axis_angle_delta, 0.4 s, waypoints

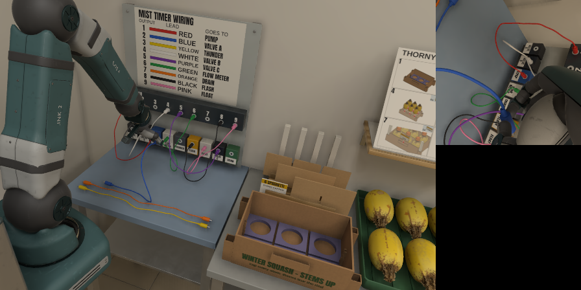R 536 92 206, 50 -46 -73, 38 88 -29, 2, tips 18 34 107, 18 58 108, 6 45 63. Camera -190 -500 779, 76 39 -52, 50 -86 9

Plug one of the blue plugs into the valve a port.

position: -0.4 15.2 -1.8; rotation: -0.23 0.15 0.96 21.7; gripper: 0.0; thumb: 0.2 1.9 -1.1; index: 0.4 -1.7 -1.1; middle: 0.0 0.0 0.0
